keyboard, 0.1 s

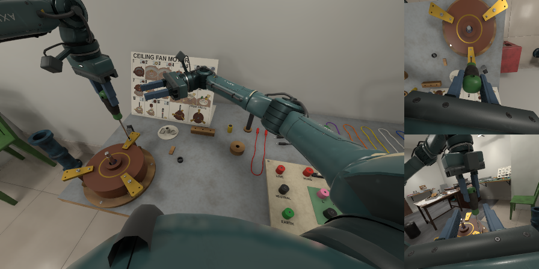R -178 253 438, -89 0 -45, -45 -1 89, 48. L -277 251 391, 0 100 0, -88 0 48, 32. Base. Head -18 46. Camera 506, 0 72 70, 100 0 0

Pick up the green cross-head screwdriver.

L> s1 q13 x32
